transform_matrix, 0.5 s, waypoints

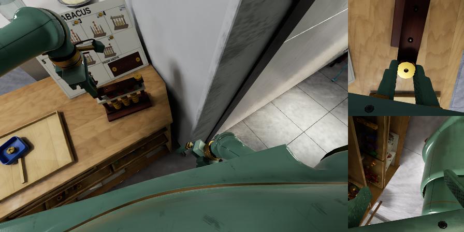R 238 -107 677, 9 56 -82, -63 -61 -48, 110. L 508 178 916, 0 0 -100, -100 -9 0, 24. Camera 139 -16 1323, 44 -11 -89, -25 -97 0
right matrix: 0.772 -0.629 0.087 0.238 -0.560 -0.609 0.562 -0.107 -0.301 -0.482 -0.823 0.677; gripper: 0.110
left matrix: 0.092 -0.996 -0.001 0.508 -0.996 -0.092 0.001 0.178 -0.001 0.000 -1.000 0.916; gripper: 0.024

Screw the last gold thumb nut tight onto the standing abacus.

right matrix: 0.772 -0.629 0.087 0.238 -0.559 -0.609 0.562 -0.107 -0.301 -0.483 -0.822 0.677
left matrix: -0.212 -0.977 -0.003 0.508 -0.977 0.212 0.001 0.176 0.000 0.003 -1.000 0.914; gripper: 0.000
